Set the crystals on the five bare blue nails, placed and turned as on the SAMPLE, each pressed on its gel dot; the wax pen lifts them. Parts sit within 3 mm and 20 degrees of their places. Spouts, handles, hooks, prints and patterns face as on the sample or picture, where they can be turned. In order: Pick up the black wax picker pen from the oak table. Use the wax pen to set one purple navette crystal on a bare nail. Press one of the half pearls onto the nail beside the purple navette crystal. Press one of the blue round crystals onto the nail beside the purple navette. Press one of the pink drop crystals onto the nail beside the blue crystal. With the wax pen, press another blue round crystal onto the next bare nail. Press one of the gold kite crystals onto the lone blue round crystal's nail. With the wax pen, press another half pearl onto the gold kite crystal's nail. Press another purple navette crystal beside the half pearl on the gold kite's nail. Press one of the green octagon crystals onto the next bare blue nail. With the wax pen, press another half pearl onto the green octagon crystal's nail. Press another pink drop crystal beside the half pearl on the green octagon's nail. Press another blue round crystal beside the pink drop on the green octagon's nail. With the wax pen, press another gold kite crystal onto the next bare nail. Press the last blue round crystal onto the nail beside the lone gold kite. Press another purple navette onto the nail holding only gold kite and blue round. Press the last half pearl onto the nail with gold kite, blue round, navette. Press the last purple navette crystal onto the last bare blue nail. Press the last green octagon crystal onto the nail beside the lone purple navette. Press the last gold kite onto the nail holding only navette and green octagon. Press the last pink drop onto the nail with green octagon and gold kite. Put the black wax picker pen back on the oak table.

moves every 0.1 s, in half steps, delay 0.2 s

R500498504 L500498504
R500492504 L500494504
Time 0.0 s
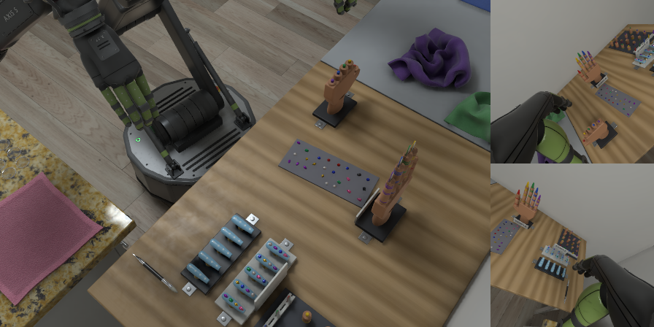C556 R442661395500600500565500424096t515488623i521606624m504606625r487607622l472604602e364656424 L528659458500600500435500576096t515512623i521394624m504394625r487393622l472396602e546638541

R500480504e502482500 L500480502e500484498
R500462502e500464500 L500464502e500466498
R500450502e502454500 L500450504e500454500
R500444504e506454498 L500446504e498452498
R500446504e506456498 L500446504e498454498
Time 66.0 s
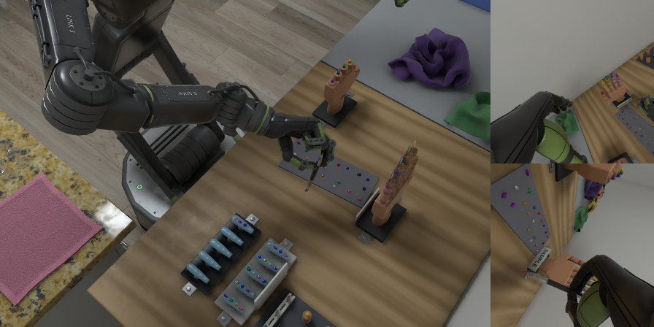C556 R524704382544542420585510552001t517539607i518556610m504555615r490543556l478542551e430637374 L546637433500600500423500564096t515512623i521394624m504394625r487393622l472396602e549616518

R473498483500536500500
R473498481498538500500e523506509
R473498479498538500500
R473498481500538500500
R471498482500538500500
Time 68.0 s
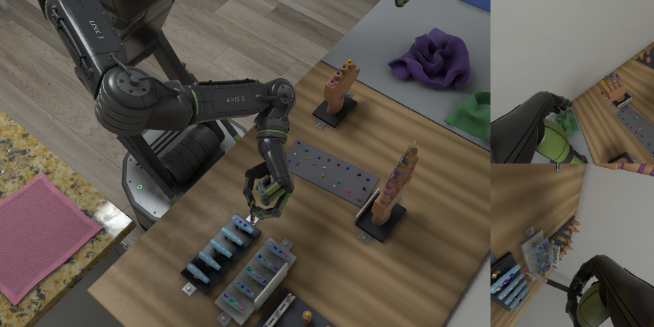C556 R491707361432541439570510429001t517539607i518556610m504555615r490543556l478542551e444650383 L546637433500600500423500563096t515512623i521394624m504394625r487393622l472396602e549616518

R496504500500508500500
hold
hold
R498498500
hold
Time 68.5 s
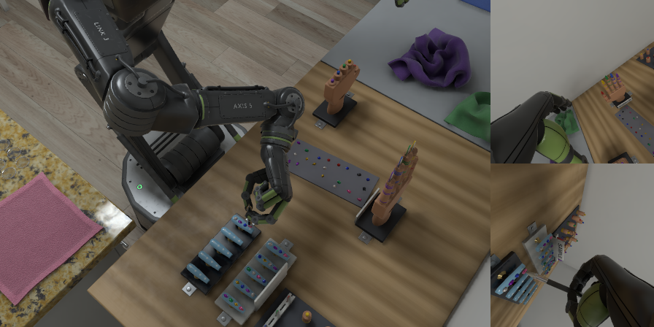C556 R490709361427541446563510423001t517539607i518556610m504555615r490543556l478542551e445652384 L546637433500600500423500564096t515512623i521394624m504394625r487393622l472396602e549616518

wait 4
R500498500
hold
hold
hold
R496500498
R496502496
R496504498
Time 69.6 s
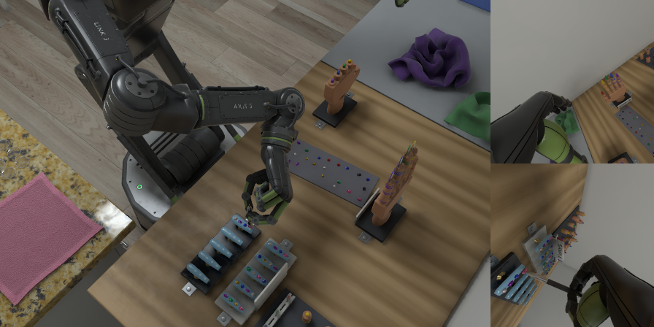C556 R490709360427541446563510423001t517539607i518556610m504555615r490543556l478542551e445652384 L546637433500600500423500563096t515512623i521394624m504394625r487393622l472396602e549616518

R496504500
R498506502
R498506502
hold
hold
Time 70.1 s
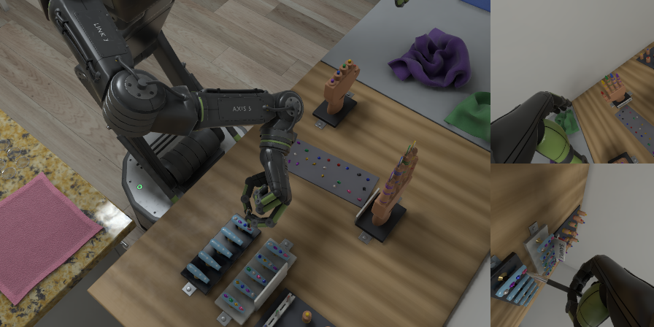C556 R490711360427541445563510423001t517539607i518556610m504555615r490543556l478542551e445653384 L546637433500600500423500563096t515512623i521394624m504394625r487393622l472396602e549616518

R506484508500496500500
R519468517500490500500
R536466530500480500500e516476505
R550476541500470500500e523480511
R557488547500464500500e525488515
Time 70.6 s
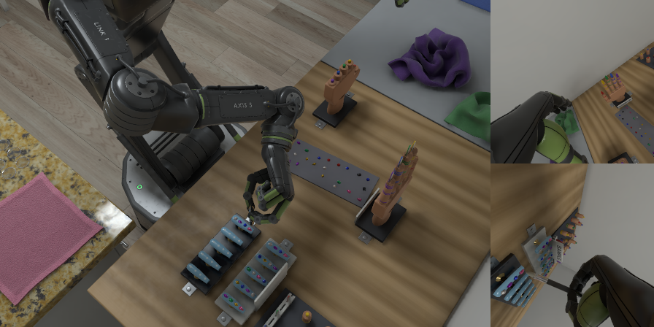C556 R493707362430541442567510427001t517539607i518556610m504555615r490543556l478542551e447650384 L546637433500600500423500563096t515512623i521394624m504394625r487393622l472396602e549616518

R559496549500462500500e525494517
R559496549500462500500e521494515
R557496547500464500500e523496517
R557498547500462500500e521492515
R557498547500462500500e517492513
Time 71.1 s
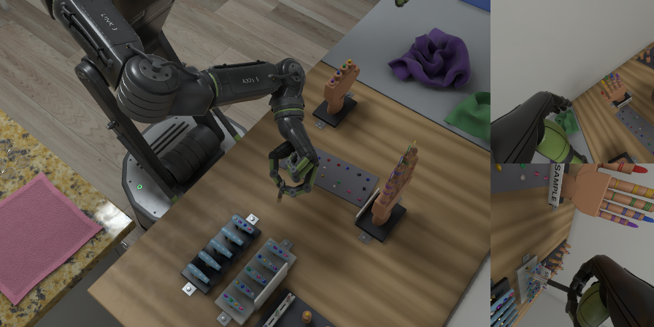C556 R510705374453541422588510453001t517539607i518556610m504555615r490543556l478542551e453647388 L546637433500600500423500563096t515512623i521394624m504394625r487393622l472396602e549616518

R557498547502462498500e519494515
R557498547502464498500
R555498547500464500500
R555496547500462500500
R555496545500462500500
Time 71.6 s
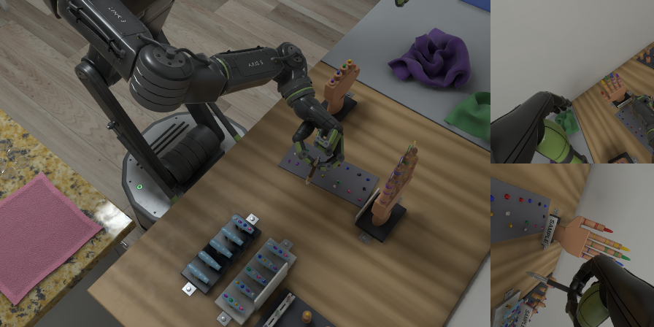C556 R525705385480541411598510482001t517539607i518556610m504555615r490543556l478542551e457646392 L546637433500600500423500564096t515512623i521394624m504394625r487393622l472396602e549616518

R555498545500462498500e515494513
R555504545500464498500e513496513
R550510543502464500500
R540522536502466500500e498526504
R529532526500470500500e492536500
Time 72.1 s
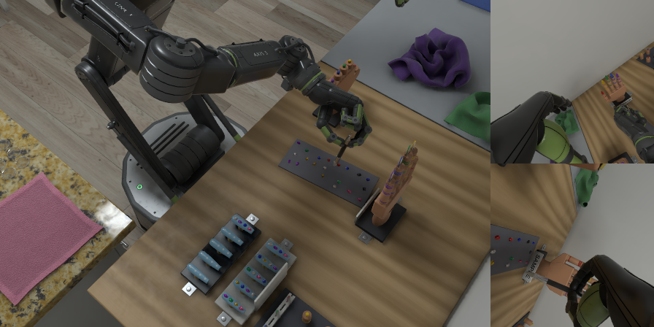C556 R544705399514541410597510520001t517539607i518556610m504555615r490543556l478542551e461645396 L546637433500600500423500564096t515512623i521394624m504394625r487393622l472396602e549615518

R515534515500476500500
R507532510500480498500
R500526504500484498500
R498518502502488500500e486518493
R498508500
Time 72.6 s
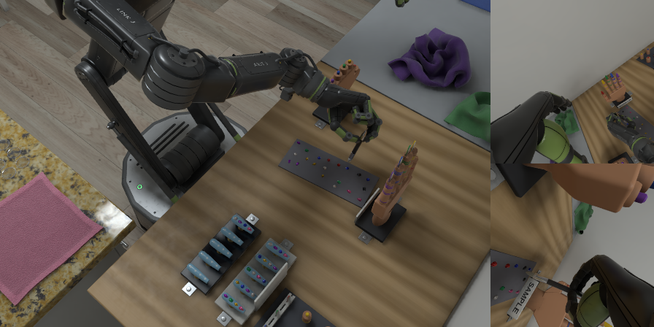C556 R551714405535541416590511543001t517539607i518556610m504555615r490543556l478542551e459652396 L546637433500600500423500563096t515512623i521394624m504394625r487393622l472396602e549616518

hold
hold
hold
R496500498
R496504496
R496506498
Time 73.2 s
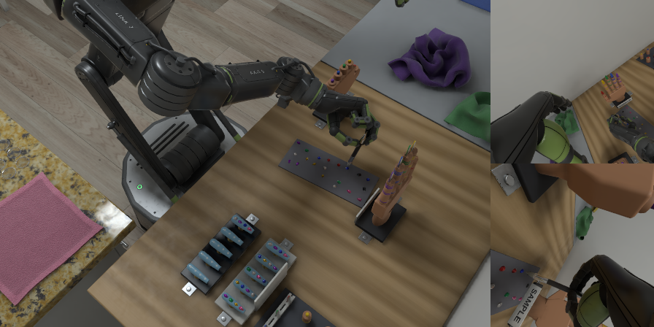C556 R551716405538542417588510546001t517539607i518556610m504555615r490543556l478542551e458654395 L546637433500600500423500564096t515512623i521394624m504394625r487393622l472396602e549616518

R498504500
R498492500
R498478500
R498480500
hold
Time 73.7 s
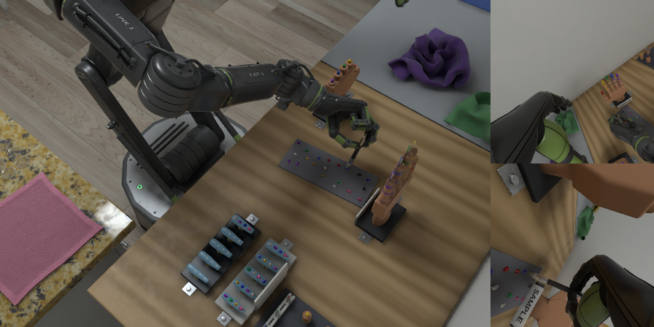C556 R551716404538542417588510546001t517539607i518556610m504555615r490543556l478542551e458653394 L546637433500600500423500563096t515512623i521394624m504394625r487393622l472396602e549616518

hold
R490470495498502500500
R479444489500504500500
R455446474500508500500e472460463
R432462460500510500500e458466456
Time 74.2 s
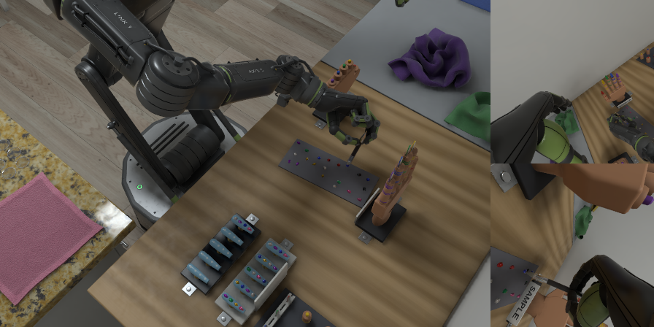C556 R550713404538541417588511545001t517539607i518556610m504555615r490543556l478542551e457652393 L546637433500600500423500563096t515512623i521394624m504394625r487393622l472396602e549616518

R417478448500512500500e443480453
R413492447500512500500e433490454
R411500447500512500500e434496460
R411500449498512500500e434492464
R413498449498512500500e428494466
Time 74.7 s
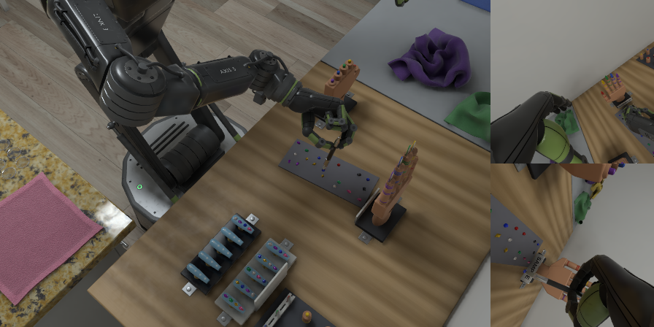C556 R530704391529542414592510537001t517539607i518556610m504555615r490543556l478542551e441644379 L546637433500600500423500564096t515512623i521394624m504394625r487393622l472396602e549616518

R413498449500512500500e426492470
R413500449500512500500e424492474
R413498449498512500500e423492478
R415498449500512500500e419492482
R417500450500512500500e423492488
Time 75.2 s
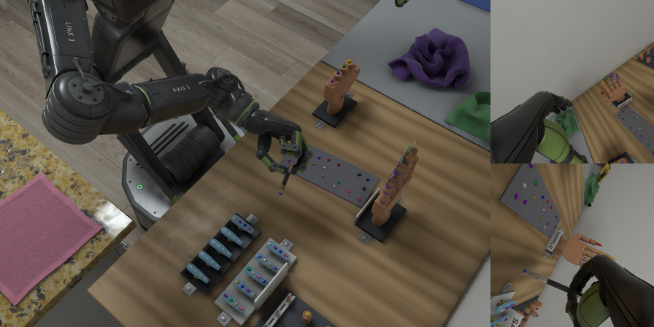C556 R506705377520542411596510527001t517539607i518556610m504555615r490543556l478542551e420642372 L546637433500600500423500564096t515512623i521394624m504394625r487393622l472396602e549616518

R424500456498510500500e430494494
R434502464498510500500
R446508471500508500500
R457514476500506502500e452514503
R473516485500504502500e468520504
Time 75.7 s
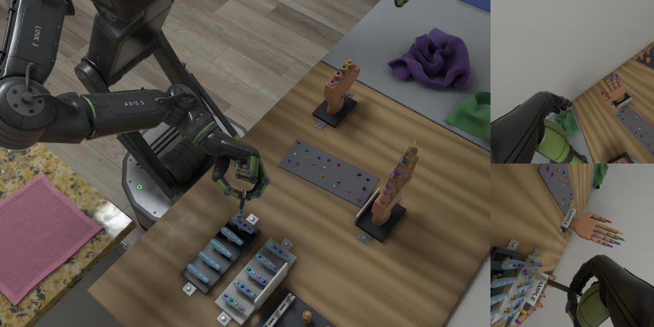C556 R486705365512541410598510517001t517539607i518556610m504555615r490543556l478542551e401641370 L546637433500600500423500564096t515512623i521394624m504394625r487393622l472396602e549616518

R486516493500504500500e492514502
R494508498e506506502
R500502502e504502500
hold
hold
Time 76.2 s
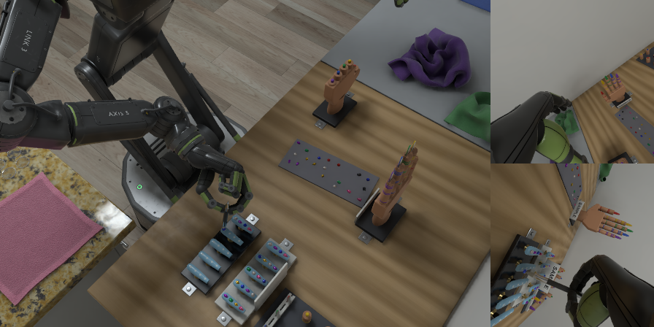C556 R481709361509541409598510514001t517539607i518556610m504555615r490543556l478542551e397644370 L546637433500600500423500563096t515512623i521394624m504394625r487393622l472396602e549616518

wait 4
R500496504
hold
hold
hold
R500502502
R500506502
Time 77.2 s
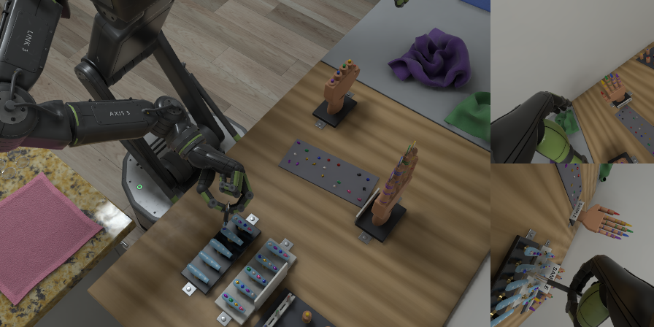C556 R481709362509541409598510514001t517539607i518556610m504555615r490543556l478542551e397644370 L546637433500600500423500563096t515512623i521394624m504394625r487393622l472396602e549616518

R500508504
R498506504
R498502502
hold
hold
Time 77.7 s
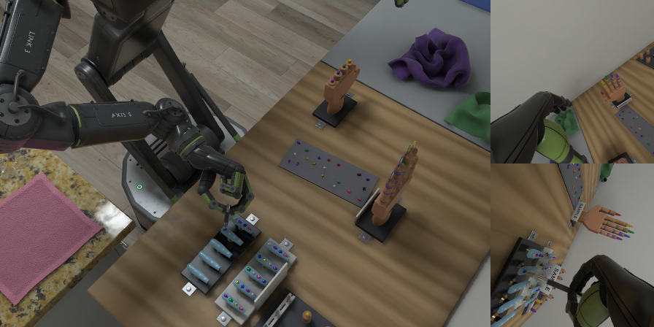C556 R481711362509541409599510514001t517539607i518556610m504555615r490543556l478542551e398645370 L546637433500600500423500563096t515512623i521394624m504394625r487393622l472396602e549616518

R509484510500498500500
R521466521500494500500
R544464542500488500500
R561478561500480500500e556496499
R574488570498478500500e570502500
R576494572500478500500e574508506
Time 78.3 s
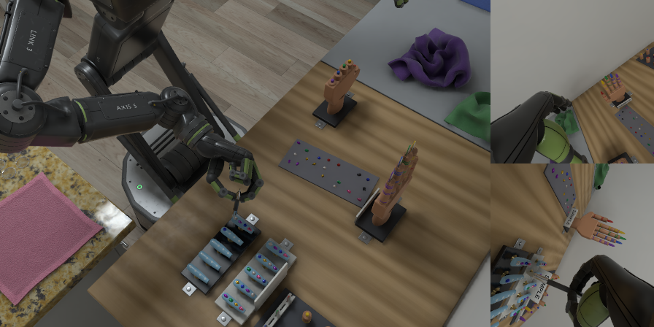C556 R490706370517542411597510523001t517539607i518556610m504555615r490543556l478542551e404643370 L546637433500600500423500563096t515512623i521394624m504394625r487393622l472396602e549616518

R574498572500478500500e571508508
R574496570500476500500e569506512
R574496572500476500500e571504516
R572498570500478500500e567506518
R572498568500476498500e565504522
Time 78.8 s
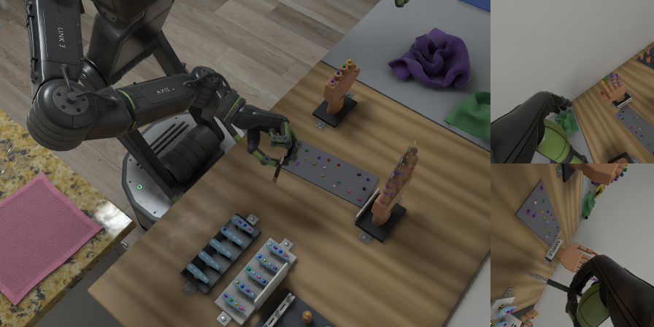C556 R509705387533541415591511541001t517539607i518556610m504555615r490543556l478542551e420645372 L546637433500600500423500564096t515512623i521394624m504394625r487393622l472396602e549616518

R570500566502476498500
R561510559502480500500
R549524549500482500500
R532534534500484500500
R517540519500486500500e515522513
